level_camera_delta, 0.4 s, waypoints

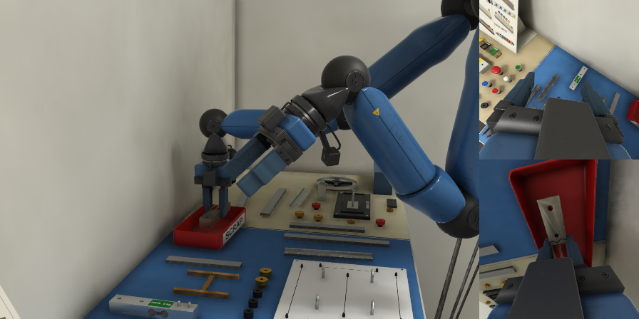R -59 439 1404, 1 100 1, -96 0 28, 29. L 2 216 865, -73 66 -17, -23 0 97, 94. Base. Camera 497, 0 21 98, 100 0 0

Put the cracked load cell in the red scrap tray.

R498534496500501501471 L500500500 B500500500
